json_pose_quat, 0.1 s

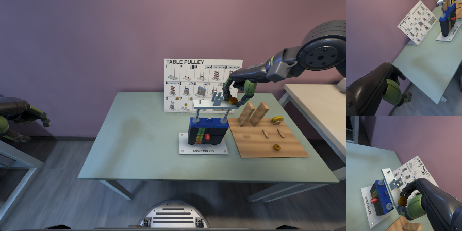R 422 -200 295, 0 0 -100, 81 59 0, 24, tips 15 26 125, 24 65 125, 7 65 125, -10 40 65, -22 39 59. L 310 396 277, 0 -1 -100, -90 43 -1, 23, tips 15 -20 125, 15 -74 125, 6 -43 74, -10 -40 66, -21 -39 60. Base. Head 0 49. Camera 98 0 584, 66 0 -75, 0 -100 0
{"right": {"position": [0.422, -0.200, 0.295], "rotation": [0.002, -0.452, -0.892, 0.001], "gripper": 0.024, "thumb": [0.015, 0.026, 0.125], "index": [0.024, 0.065, 0.125], "middle": [0.007, 0.065, 0.125], "ring": [-0.010, 0.040, 0.065], "little": [-0.022, 0.039, 0.059]}, "left": {"position": [0.310, 0.396, 0.277], "rotation": [0.002, 0.536, -0.844, 0.006], "gripper": 0.023, "thumb": [0.015, -0.020, 0.125], "index": [0.015, -0.074, 0.125], "middle": [0.006, -0.043, 0.074], "ring": [-0.010, -0.040, 0.066], "little": [-0.021, -0.039, 0.060]}, "base": [0.000, 0.000, 0.000], "head": [0.001, 0.848]}

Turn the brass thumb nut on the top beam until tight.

{"right": {"position": [0.423, -0.200, 0.295], "rotation": [0.002, -0.486, -0.874, 0.001], "gripper": 0.021, "thumb": [0.016, 0.034, 0.123], "index": [0.024, 0.064, 0.125], "middle": [0.006, 0.064, 0.124], "ring": [-0.010, 0.040, 0.066], "little": [-0.021, 0.039, 0.059]}, "left": {"position": [0.311, 0.396, 0.277], "ring": [-0.010, -0.040, 0.065]}}
